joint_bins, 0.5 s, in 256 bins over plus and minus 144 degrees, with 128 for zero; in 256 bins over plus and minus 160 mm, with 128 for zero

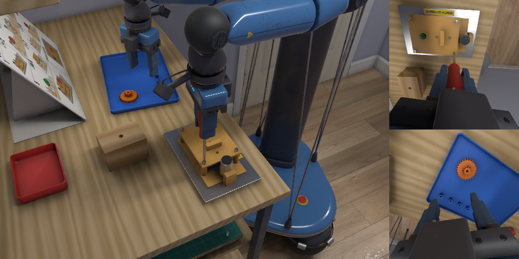R joints 40 -11 115 0 -104 -26, 300 -399 109, 0 0 -100, -24 -97 0, 60. L joints -39 39 58 0 -98 168, 529 -146 180, -1 0 -100, 78 63 0, 27. Torso joints 841. Base. Camera 1046 14 723, -66 -23 -72, -34 94 0

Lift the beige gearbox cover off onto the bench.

128 128 128 128 128 128 163 128 128 129 128 127 88 1 128 128 128 128
